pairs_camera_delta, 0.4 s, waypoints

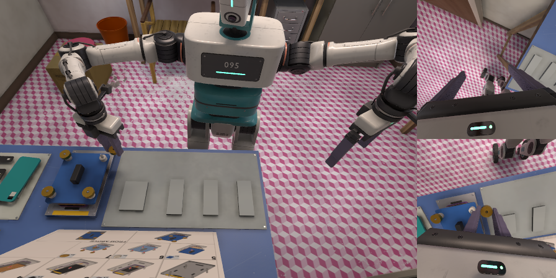R -321 36 764, -2 60 80, 94 30 -19, 34. L 400 37 646, -3 60 80, -87 38 -32, 128. Base. Camera 743, 3 -60 -80

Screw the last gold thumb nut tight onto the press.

R: position x=-52 y=+6 z=+3 rotation rx=+0.4 ry=-10.9 rz=-14.5 grip=-6 | L: position x=+0 y=+0 z=+0
